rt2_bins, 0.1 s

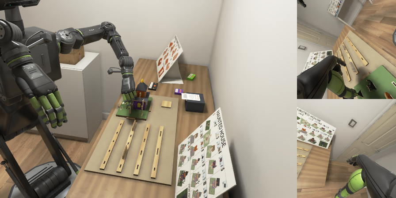R 535 -227 428, 0 0 -100, 100 0 0, 96, tips 15 -12 123, 21 106 124, 4 106 125, -13 107 122, -28 104 102. L 389 344 125, 32 15 -94, -43 90 0, 55, tips 15 1 124, 15 -95 126, 7 -43 74, -10 -41 66, -21 -39 60. Base. Camera 1039 -524 806, -45 73 -52, 83 56 7

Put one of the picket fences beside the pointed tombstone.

0 128 128 128 128 128 128 0 128 128 128 128 128 128 128 128 128 128 128 128 128 128 128 141 118 121 127 134 127 109 128 128 128 128 128 128 128 128 128 128 128 128 128 128 128 128 128 128
